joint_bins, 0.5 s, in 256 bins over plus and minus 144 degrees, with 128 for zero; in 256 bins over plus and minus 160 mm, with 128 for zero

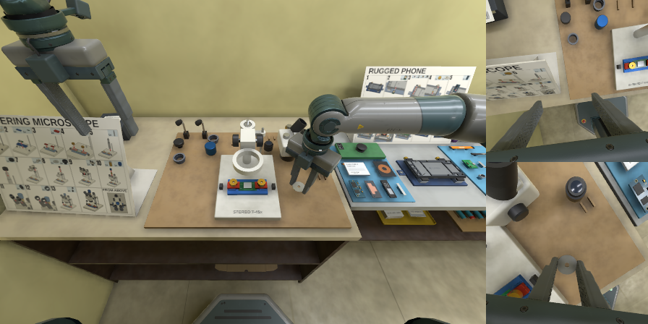R joints 91 43 -96 126 -93 85 128, 483 -179 64, 0 0 -100, -71 -71 0, 36. L joints 116 57 -88 120 115 -103 -114, 467 296 300, 0 0 -100, -1 -100 0, 97. Torso joints 617. Base. Head 0 48. Camera 134 0 561, 67 0 -74, 0 -100 0

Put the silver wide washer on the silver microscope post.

136 123 133 121 138 133 127 58 128 128 128 128 128 128 128 193 128 128 128 128 128 128
